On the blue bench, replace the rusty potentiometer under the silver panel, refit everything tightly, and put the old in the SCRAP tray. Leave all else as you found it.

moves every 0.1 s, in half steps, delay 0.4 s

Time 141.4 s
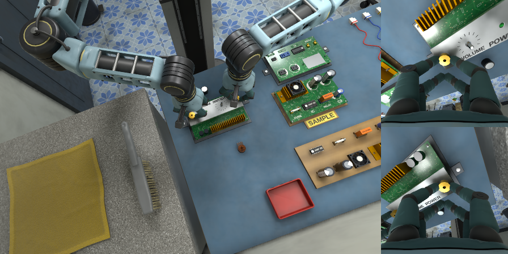C569 R480654318504600508410500543015t518484631i519516631m481506627r481494627e405589337 L515654330504600508410500544015t519516630i519484631m481494627r481507627e574599372

R501498482498638499500 L501498482500638500500
R497496482500636500500e500496500 L497498482498636499500
R494496484500626500500 L494498484500626500500
R491498487500612500500 L493498488500612500500
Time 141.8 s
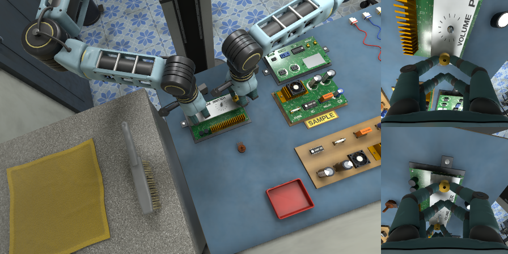C569 R482654315508600503472500596015t518484631i519516631m481506627r481494627e405590337 L517654328508600503472500596015t519516630i519484631m481494627r481507627e575596371

R492498491500584500500 L492498491500584500500
R495498496500556500500 L495498496499558502500
R496496499500530500500 L496498499500530500500
hold
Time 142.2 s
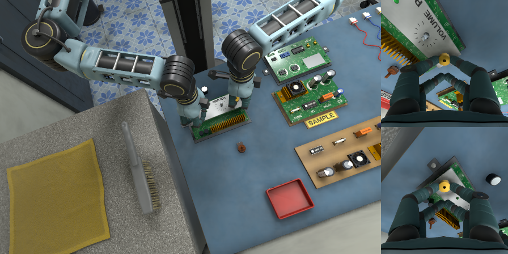C569 R482654312507600496548500587015t518484631i519516631m481506627r481494627e405590337 L517654324508600496548500587015t519515630i519484631m481494627r481507627e575593371

L499498502500504500500
R499498502
hold
Rt500508497i499487495m500496498r500504498 Lt500493498i501513496m500504499r500496499
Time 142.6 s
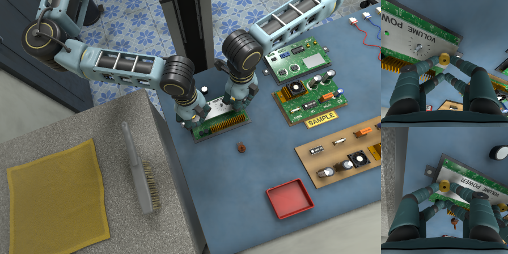C569 R481654311506600494574500568015t518484631i519516631m481506627r481494627e405590337 L516654323506600494574500567015t519515630i519484631m481494627r481507627e575592371

R501498502499496502500t500503499i500495498m500499499r500501499 L501498502500496500500t500497500i500504499m500501500r500499500
R501498502499488502500t500499500i500501500m500501500r500499500 L501498504500488500500t500501500i500499500m500499500r500501500
R504498507500464500500t500497500i500503500m500503500r500497500 L504498507500464500500t500503500i500497500m500497500r500503500
R505498510500436500500t500495500i500505500m500505501r500495501 L505498510500436500500t500505500i500495500m500495500r500505500
R506498514500404500500t500494500i500505500m500510502r500491502 L506498514500402500500t500504500
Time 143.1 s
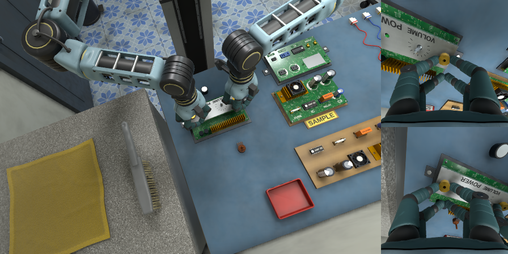C569 R481654310506600494575500566016t518484631i519516631m481506627r481493627e405590337 L516654323505600494575500566016t519516631i519484631m481494627r481507627e575592371

R507498519500378500500t500496500i500503500m500511503r500490503 L507500519500378500500t500502499m500495500r500505500
R504498522500364500500t500499500m500510503r500491503 L504500522500364500500t500501500i500499500m500492502r500507502
R499498523500358500500r500493502 L499500523500358500500m500492503r500508503
R495498524500358500500m500504501 L495500524500358500500m500492503r500507503
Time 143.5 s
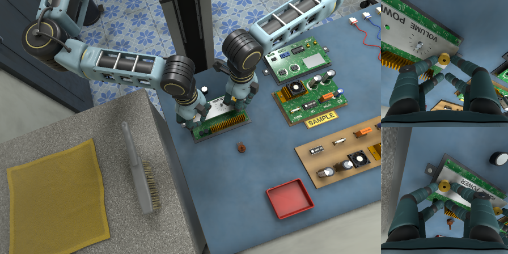C569 R482653311507600495556500583024t518480631i519520631m481510628r481490628e405590337 L517654324507600495556500583024t519520631i519480631m481490628r481510628e575593371

R491500522500356500500 L492498521500356500500t499501500r500505502
R486500519500356500500 L488498519501356498500
R483500516500356500500e502492499 L483498516501356498500m500498500
R482498511500358500500e502492499 L480500513500358500500r500501500
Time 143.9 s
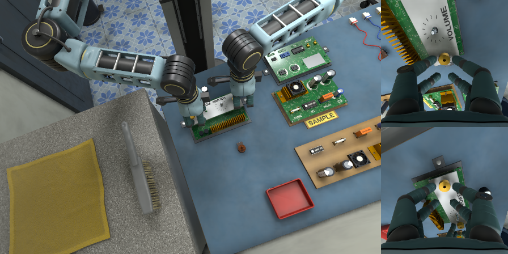C569 R482653314508600501489500599028t518477631i519522631m481520631r481481630e405590337 L517654327508600501489500599027t519521631i519478631m481484629r481516629e575595371

R479498508500356500500e502492499 L479500508500356500500m500499500r500501500
R478498504500356500500e502494499 L480500503500356500500
R479498500500356500500e502492499 L480498498500356500500
R481498494500358500500e502492499 L481498494500358500500
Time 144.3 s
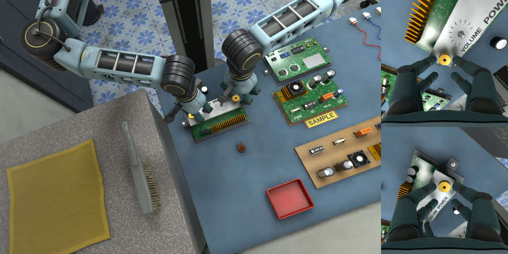C569 R480653318504600506417500556028t518478631i519522631m481521631r481479631e405589337 L515654330505600507417500556028t518522631i519478631m481479631r481521631e574598372

R482500490502364501500e502490499 L481498492500364500500
R486500492502388501500 L486498492500388500500
R492498493500418500500 L492500493500418500500
R495498496500454500500 L495500496500454500500
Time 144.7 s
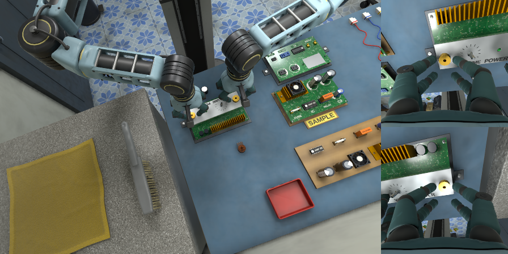C569 R476653318497600507407500463028t518478631i519522631m481522631r481479631e405587336 L511654330497600508407500463028t518522631i519478631m481478631r481522631e574602373

hold
R499500502500494500500 L499498502500494500500
R499500502
hold
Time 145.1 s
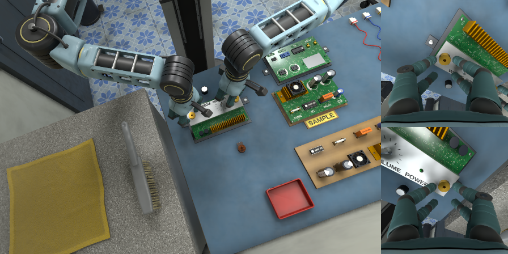C569 R474653316493600504448500415028t518478631i519522631m481522631r481479631e405586336 L509654329493600505448500415028t518522631i519478631m481478631r481522631e573604373

Rt500504500i500495500m500495500r500504500 Lt500496500i500506500m500504500r500495500
hold
R499500502499502502500t500504500i500495500r500504500 L499500502498502499500t500496500m500504500
Rt500504500i500495500m500495500r500504500 Lt500496500i500505500m500504500r500495500
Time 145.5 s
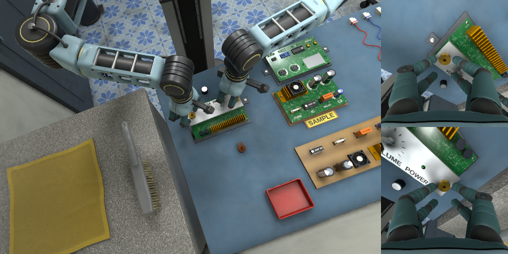C569 R474653316493600504452500412028t518478631i519522631m481521631r481479631e405586336 L509654328493600504452500412028t518522631i519478631m481478631r481522631e573604373

R501500502499506502500t500504500r500504500 L501500502500506500500t501500500i500501499m500504500
R501500504498520499500t500502499i500495498m500496499r500504499 L503500505500520500500t500498499i500505498m500503499r500497499
R502500507498540499500t500507497i500487495m500489496r500511496 L504500507500540500500t500493497i500513495m500509496r500491496
R507500511500574500500t500512495i500479491m500483492r500517492 L508498509500574500500t500487495i500520492m500516493r500484492
R513498512500604500500t500513495i500480491m500484492 L511498512500604500500t500486495i500521491m500516493r500483492
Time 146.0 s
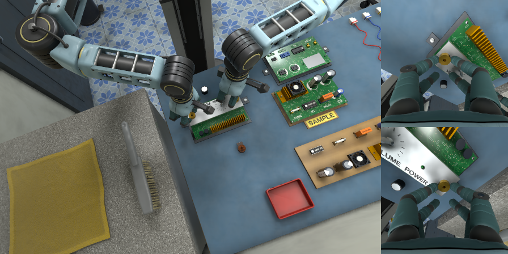C569 R474654316492600504452500412019t518482631i519517631m481516631r481483631e406586336 L509654328493600504452500412019t518518631i519483632m481483631r481517631e573604373

R517498511500624500500t500514495i500479491m500488494r500511495 L516498511500624500500i500521491
R518498510500634500500m500490495 L518498510500634500500i500522490r500491496
R519498506500636500500 L521498506500636500500m500509496
R520498502500638500500 L520498502499638502500
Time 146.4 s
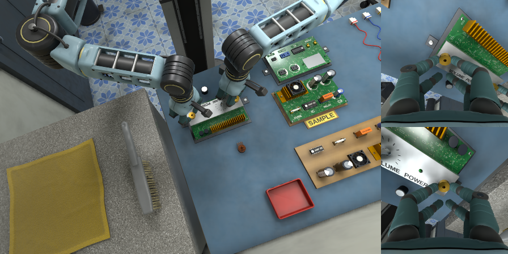C569 R475654317494600506428499431016t518483630i519515631m481506627r481494627e406587336 L510654330494600506428500431016t519517630i519485631m481493627r481506627e574603373

R520498497498638499500 L520498497499638502500
R519498493498638499500 L519498493500638500500
R516498490500638500500 L516498490500638500500
R512498487500638500500e500498500 L512498487500638500500
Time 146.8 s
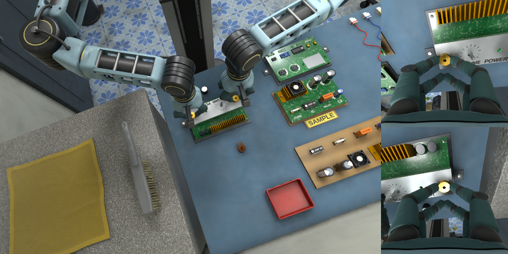C569 R477654318499600509400499493015t518484630i519515631m481505627r481494627e406589336 L513654331500600508400500493015t519516630i519485631m481494627r481505627e574601372

R509498484500638500500 L509498484500636500500
R505498483498636499500 L507498483500634500500
R501498484500626500500i500478490 L503498484500626500500
R498498485500614500500 L500498485500614500500
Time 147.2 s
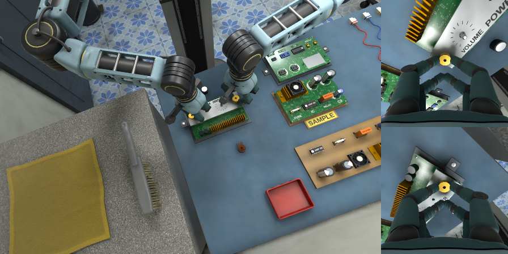C569 R481654317506600506435499576015t518484630i519516631m481505627r481494627e405590337 L516654329506600506435500576015t519516630i519485631m481494627r481505627e575597371

R496498486500600500500 L497498489499600502500
R495498488498588499500 L497498491499588502500
R494498492500576500500 L495498494500576500500
R493498494500564500500 L495498494498566499500
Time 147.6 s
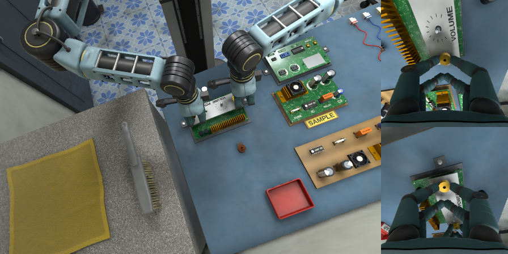C569 R482654314508600501500500600015t518484630i519516631m481505627r481494627e405590337 L518654326508600501499499600015t519516630i519485631m481494627r481505627e575595371

R492498498499552502500 L494498498500554500500
R494498498499540502500 L496498499500542500500
R496498499500526500500 L498498501500526500500
hold
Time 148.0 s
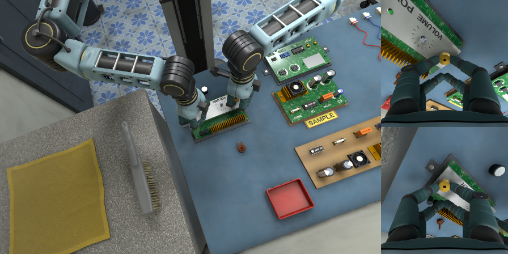C569 R482654311508600496557499582015t518485630i519516631m481505627r481494627e405590337 L517654323507600496557500582015t519516630i519485631m481494627r481505627e575593371

R499498502t501510496i499479490m500492496r500508496
Rt501511496i499477489m500490495r500510495
Ri499477489
Rt501509497i499483493m500492497r500508497 Lt500491497i501517493m500507497r500493497
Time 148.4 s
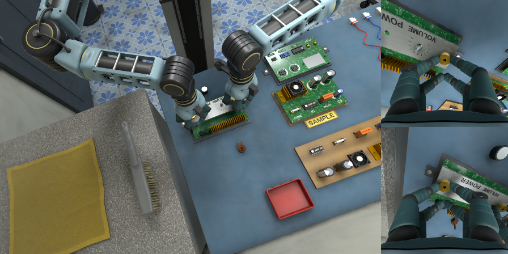C569 R481654310506600494574499568015t518485630i519516631m481505627r481494627e405590337 L516654323506600494574500567015t519516630i519485631m481494627r481505627e575592371

R499498502499496502500t500503499i500494498m500497499r500503499 L501498504500494500500t500497499i500506498m500502499r500498499
R501498504499488502500t500499500i500501500m500501500r500499500 L501498504500486500500t500501500i500499500m500499500r500501500
R502498507500464500500t500497500i500503500m500503500r500497500 L504498507500464500500t500503500i500497500m500497500r500503500
R505498510500440500500t500495500i500505500m500505500r500495500 L505498510500440500500t500505500i500496500m500495500r500505500
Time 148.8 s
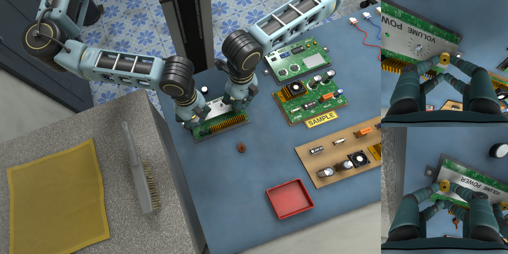C569 R481654310506600494575499567015t518485630i519516631m481505627r481494627e405591337 L516654323506600494575500566015t519516630i519485631m481494627r481505627e575592371

R507498512500418500500t500494500i500505500m500510502r500490502 L507498512500418500500m500496500r500504500
R506498514500408500500t500496500m500511502r500489502 L506498514500408500500t500501500
R504500516500404500500m500510502r500491502e502492499 L504500516500404500500t500500501i500498500m500494502r500507502
R501500517500400500500m500507502r500494502 L501498517500400500500t500501501m500492503r500509503
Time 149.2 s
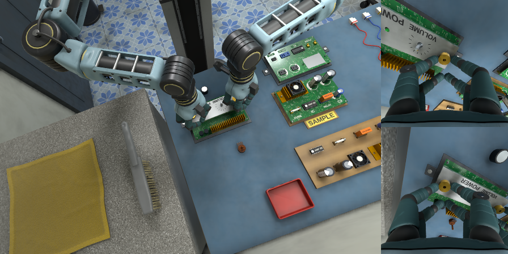C569 R481653311506600495566500575020t518482630i519518631m481508628r481492628e405590337 L517654323506600494566500575020t519518630i519481631m481491627r481508627e575593371

R501498519501388498500r500496501 L499498518500388500500m500492503r500509503
R498498520501380498500t500500501 L496498520500380500500m500494502
R495498517500394500500 L495500517500394500500m500496501r500504501
R494500513500420500500m500501500 L496500513500420500500
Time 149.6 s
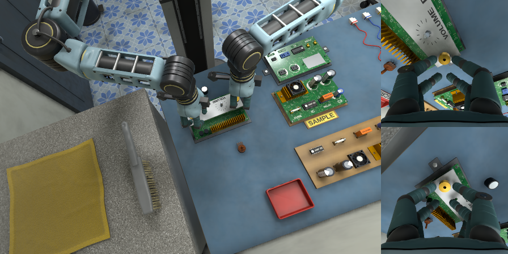C569 R482654313508600500509500600029t518478630i519523631m481519630r481481630e405589337 L518654326508600499509500600026t519521631i519478631m481485629r481515629e575594371

R495498509500452500500i500499500 L497500510500452500500
hold
hold
R499500502
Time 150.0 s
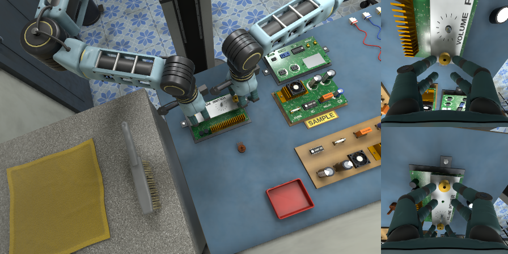C569 R482653316507600505448499586029t518478631i519523631m481521631r481478631e405589336 L517654329507600504448500586027t519522631i519478631m481479631r481521631e575596371

hold
hold
hold
Rt500506500i500494500m500495500r500504501 Lt500495500i500506500m500504501r500496501
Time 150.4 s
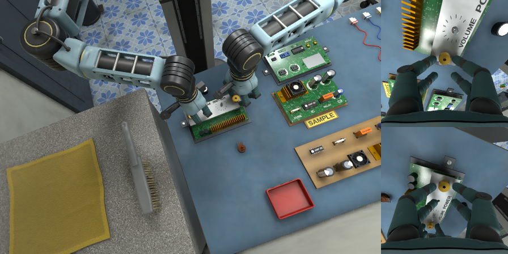C569 R481653317506600506440499580028t518478631i519522631m481522631r481478631e405589336 L517654329507600505440500580027t519522631i519478631m481479631r481521631e575597372

R501498502498502499500 L500498500500502500500
Rt500506499i500494499m500495500r500504500 Lt500495500i500506500m500505500r500495500
R500498500498506499500t500505500i500495500m500495500r500506500 L500498500500506500500i500502500
R501500498500520500500t501504498i500494498m500495498r500505498 L500500500500520500500t500496498i500507497m500507497r500494497
R503500497500540500500t501509496i500486494m500489495r500512495 L501500496500540500500t500490496i500514494m500514494r500487494
R504500493500574500500t500513494i500478490m500483492r500518492 L503500490500574500500t500486494i500521490m500519491r500481491
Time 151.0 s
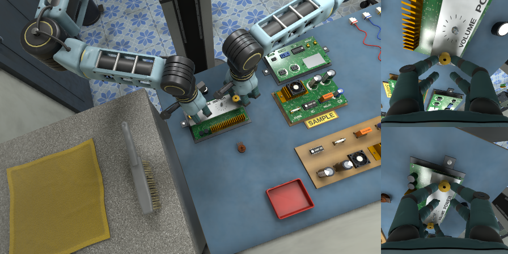C569 R482653317507600505441500581019t518483631i519518631m481518631r481481631e405589336 L517654329507600505441500581018t519518631i519483632m481482632r481518631e575597372

R503498489498598499500i500478490m500485493r500516493 L504498487500598500500r500485493
R502498488498588499500t500513495 L503498490498586499500t500486495i500521491m500510496r500490496
R500498492500564500500m500492496r500508496 L500498494498564499500
R498498491500562500500 L498498493500562500500
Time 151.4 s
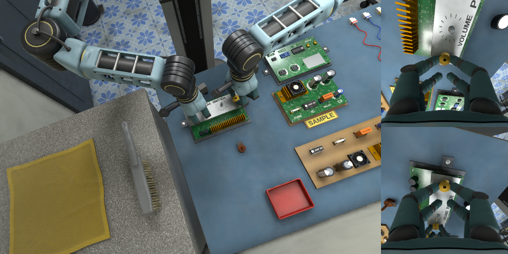C569 R482654316507600503460500591016t518484630i519516631m481507627r481493627e405590337 L517654328508600504460499592015t519516630i519485631m481494627r481507627e575596371

R497498491500578500500 L497498491500578500500
R493498489500588500500 L495498488500586500500
R490498491500586500500e500498500 L495498490500586500500
R490498493500576500500e502494499 L494498492500576500500
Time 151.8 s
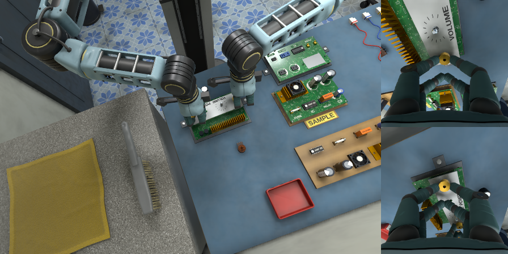C569 R483654314508600500500500600015t517485630i519516631m481506627r481494627e405590337 L518654326509600500501500600014t519515630i519485631m481495627r481506627e575595371

R493498494498566499500 L493498494500566500500
R495498496500554500500 L495498496500552500500
R495498496500542500500 L494498498500542500500
R496498499500526500500 L496498499500526500500
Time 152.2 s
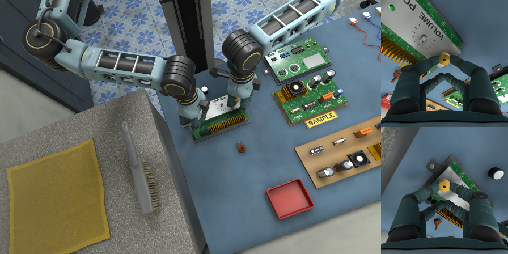C569 R482654312507600496548500588015t518485630i519516631m481506627r481494627e405590337 L517654324507600496548500588015t520516631i519484631m481495627r481506627e575593371

hold
hold
hold
hold
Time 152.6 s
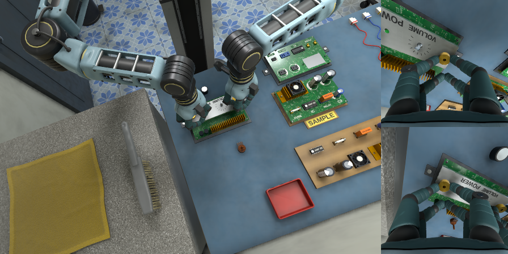C569 R481654310506600494574500567015t517485631i519516631m481506627r481494627e405590337 L516654323506600494574500568015t520516631i519484631m481495627r481506627e575592371

hold
Lt498487495i501522490
L497498503i501522490
Li502522490
Li502522490
Li502522490
Li502522490
Li502522490
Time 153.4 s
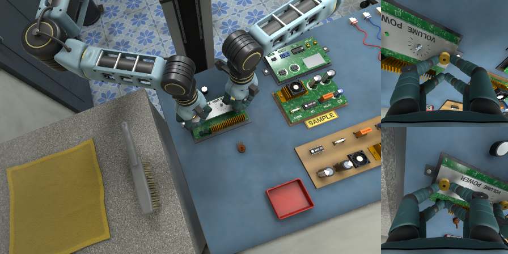C569 R481654310506600493575500566014t518485631i519515631m481506627r481494627e405590337 L516654323506600494574500567015t519516631i519484631m481495627r481506627e575592370

R497498503500500500500 Li502522490
Li502522490
Li502522490
Li502522490
Rt501511496i499482492m500493497r500507497 Lt499489496i502519492m500508496r500492496
R498498506500496500500t500504499i500492498m500497499r500503499 L499498504500498500500t500495498i501508497m500503498r500497498
R498500508500490500500t500499500i500501500m500501500r500499500 L499498504500494500500t500501500i500499500m500499500r500501500
R499500510500468500500t500497500i500503500m500503500r500497500 L500498506500472500500t500503500i500497500m500497500r500503500
R501500511499442502500t500496500i500505500m500505500r500496500 L503498509500446500500t500504500i500495500m500496500r500504500
R504500514499420502500t501495500i500505500m500509502r500491502 L507498512500422500500t499506500i500495500m500490502r500509502
R506498514500408500500m500510503r500489503 L506500514500410500500t499503500m500489503r500511503
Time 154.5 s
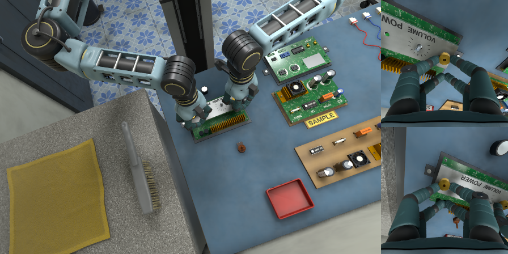C569 R481653310506600493575500566015t518484631i519516631m481507627r481494627e405590337 L516654323506600494574500568016t520516631i519484631m481494627r481507627e575592371

R506498516500404500500i500502500m500509503r500490503 L506500516500404500500i500498500m500490503r500510503
R504498516500402500500m500507502r500493502 L504498516500402500500m500493502r500507502
R499498518500390500500r500495501 L499498516500392500500
R496498520500380500500m500503501 L496498520500380500500
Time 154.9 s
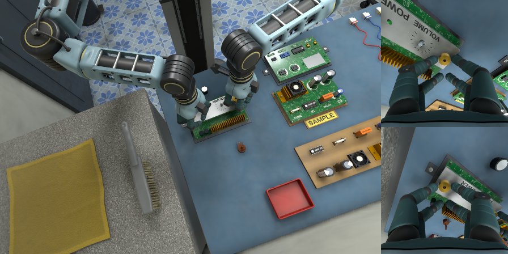C569 R482654312507600495548501588026t518479631i519521631m481513628r481488628e405590337 L517654324507600496547500588027t519522631i519479631m481488628r481513628e575593371

R495498517500390500500 L494500519500390500500m500498500
R496500513500412500500 L495498515500412500500r500501500
R497500510500446500500 L497500510501446498500
R498500506500474500500
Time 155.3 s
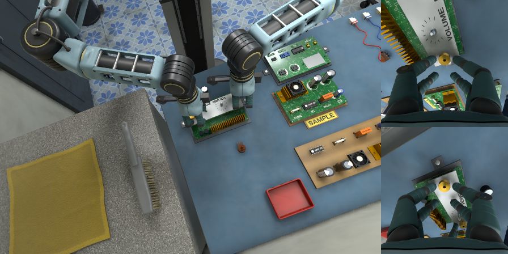C569 R482653315508600501487501599028t519478631i519522631m481521630r481479631e405590337 L517654327508600501487500599028t519522631i519478631m481480631r481521631e575595371

L499498502500492500500
L499498502
hold
R499498502t500503500i500496500m500497500r500503500
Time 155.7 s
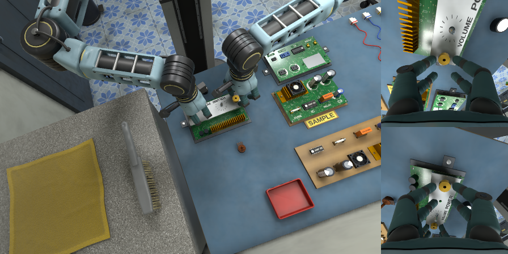C569 R482653316507600504443501582028t519478631i519522631m481522631r481478631e405590337 L517654329507600505444500583028t519522631i519478631m481478631r481522631e575596371

Rt500505500i500494500m500495500r500504500
R498498501 L501500502
R498498501502502501500t500505500i500494500m500495500r500504500 L501500502498502499500
R499498502500504500500t500505500i500499499m500496500r500504500 L501500502498504499500
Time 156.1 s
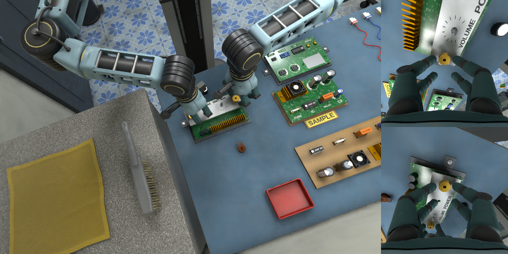C569 R482654317507600505440500580027t519478631i519522631m481521631r481479631e405590337 L517654329506600505441500580028t519522631i519478631m481478631r481522631e575597371

R500500500500518500500t500499500r500504500 L500500500498518499500
R501500498500534500500t500504498i500492497m500495498r500504498 L501500496500534500500
R502500494500566500500t500509496i500483494m500488495r500511496 L502500492500566500500
R503498489500596500500t500515494i500477491m500482491r500517492e502494499 L503498489500596500500
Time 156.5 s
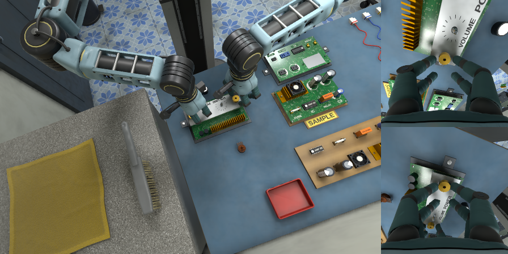C569 R482653317507600505441500581019t518483631i519518632m481516631r481483631e405590337 L517654329507600505441500581028t519522631i519478631m481478631r481522631e575597372

R503498489500592500500e502494499 L503498489500590500500
R502498492500566500500i500479491m500490495 L502498492500566500500
R500498494500560500500t501514495 L500498492500560500500
R498498491500574500500 L498500491498574499500
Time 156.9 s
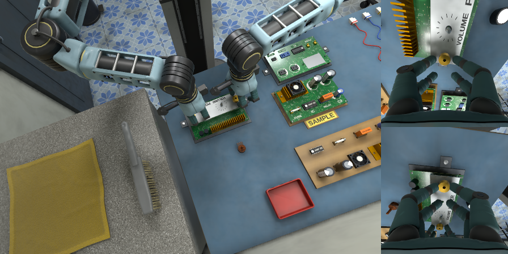C569 R482654315508600503472500596015t518484630i519515631m481506627r481493627e405590337 L517654328508600502472500596028t519522631i519478631m481478631r481522631e575595371

R497498489500588500500 L497500491498586499500
R495498488500588500500 L497500491500586500500
R495500490499578502500 L494498492500576500500
R491500495499568502500 L493498494500566500500
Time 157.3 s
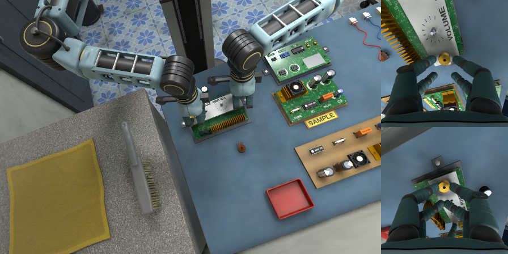C569 R482654314509600500508500600015t518484631i519515631m481505627r481493627e405589337 L517654326508600499509500600028t519522631i519478631m481478631r481522631e575594371

R490498499500556500500 L490498497500554500500
R489498501500544500500 L492498498500544500500
R494500500500528500500 L496498499500528500500
hold
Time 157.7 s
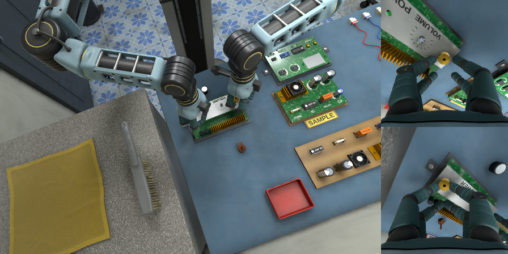C569 R482654311507600496555500583014t518485631i519515631m481505627r481493627e405589336 L517654324506600495555500583028t519522631i519478631m481478631r481522631e575593371

R498500501500506500500
hold
hold
R498498501500510500500
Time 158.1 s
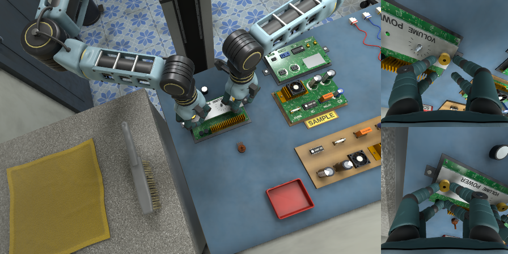C569 R481654311506600494574500567015t518485631i519515631m481505627r481493627e405590337 L516654323505600494574500567028t519522631i519478631m481478631r481522631e575592371

R496498501500520500500
R494498500500530500500
R494500500500536500500
R494500498500540500500
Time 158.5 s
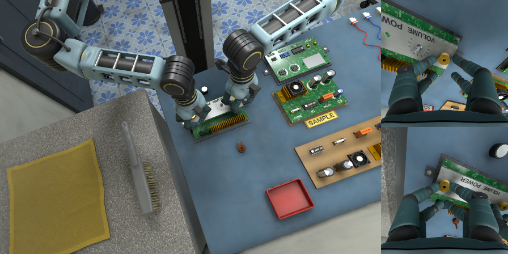C569 R481653310506600494576500565015t518485631i519516631m481505627r481493627e405590337 L516654323505600494574500567028t519522631i519478631m481478631r481522631e575592371

R494500498500540500500
R494500500500538500500i499477490
R493500504500532500500
R494498507500522500500i499478490
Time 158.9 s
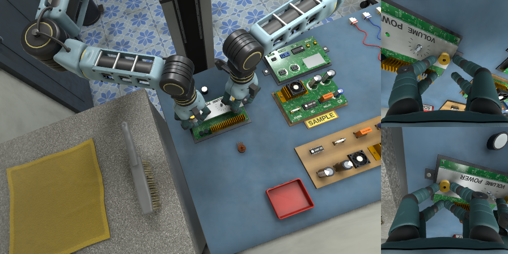C569 R480653310505600493585500552015t518484631i519516631m481505627r481493627e405590337 L516654323505600494574500567028t519522631i519478631m481478631r481522631e575592371

Ri499478490
Ri499478490
Ri499478490
Ri498478490
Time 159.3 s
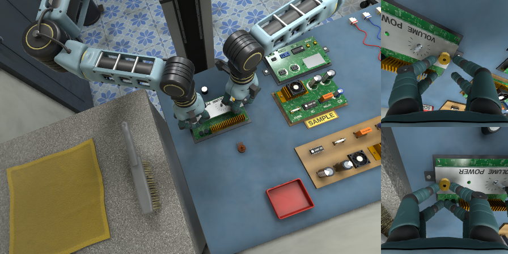C569 R479654309503600492594499533014t518485631i519515631m481505627r481493627e405590337 L516654323505600494574500567028t519522631i519478631m481478631r481522631e575592371

R499498504i498478490
Ri498478490
Ri498478490
Ri498478490
Rt501511496i498481492m500492497r500508497
Rt500505498i499492497m500497498r500503498
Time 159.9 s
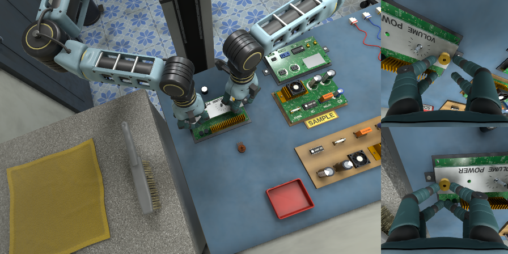C569 R479653309503600492595499530014t518485631i519515631m481505627r481493627e405590337 L516654323505600494574500567028t519522631i519478631m481478631r481522631e575592371

R498498508t500499500i500501500m500501500r500499500
R497498510t500497500i500503500m500503500r500497500
R498496508t500495500i500504500m500504500r500496500 L499496502
R500478506t501493500i500507500m500511502r500490502 L499480502
R501458504498498501500i500506499m500513503r500489503 L501460502
R509448526490490497500t501497500i500504499m500512503r500490503 L515448505497482503500
R516454551482478490500i500501500m500508502r500493502 L533448508497458510500
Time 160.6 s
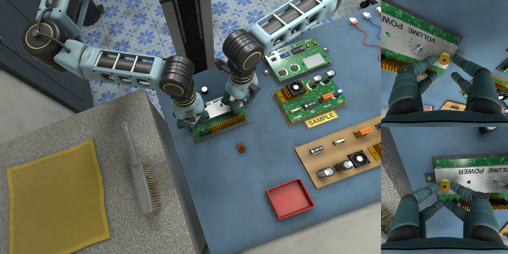C569 R479653310503600492595499530021t518482631i519519632m481508627r481491627e405590337 L516654323505600494574500567028t519522631i519478631m481478631r481522631e575592371

R525466578472466483500m500505501r500495501 L555458512494430519500
R530480595466456480500m500503501 L569470514494414525500
R534490602465454479500 L575478514494404527500
R534494602465452479500 L577480515494400527500
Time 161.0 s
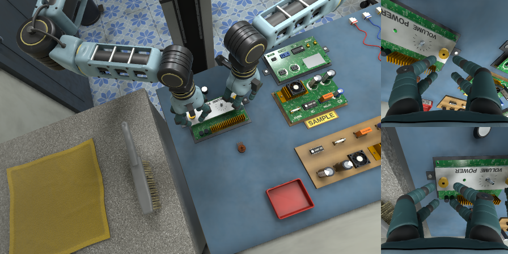C569 R480646313505599488594499535031t519476631i519524631m481520630r481480630e403587337 L518646323503600493568503574028t519522631i519478631m481478631r481522631e578589373

R529504590468458480500 L575482514490400526500
R522516571476466482500 L568482516485400523500
R513532548484478489500e497520503 L564484517478400518500
R507544527e499522502 L560482516475402513500
